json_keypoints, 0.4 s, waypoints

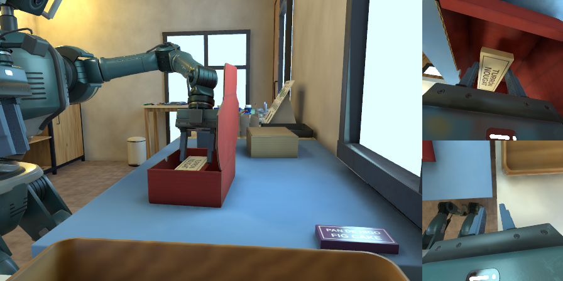R 303 -325 160, 20 0 -98, 24 -97 5, 30. L 501 22 69, -2 -36 -93, 100 0 -2, 57. Base. Camera 690 -740 250, -19 97 -17, 98 19 -1
{"right": {"points": [278.4, -325.1, 277.7, 296.9, -300.6, 159.1, 309.0, -348.8, 161.4]}, "left": {"points": [503.1, 66.1, 181.1, 539.6, 22.1, 68.8, 462.8, 22.5, 70.0]}, "base": [0.0, 0.0, 0.000]}

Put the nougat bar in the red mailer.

{"right": {"points": [278.3, -324.9, 277.9, 296.7, -300.3, 159.3, 308.9, -348.5, 161.6]}, "left": {"points": [505.4, 63.9, 133.5, 550.7, 19.7, 21.2, 456.8, 20.1, 22.5]}}
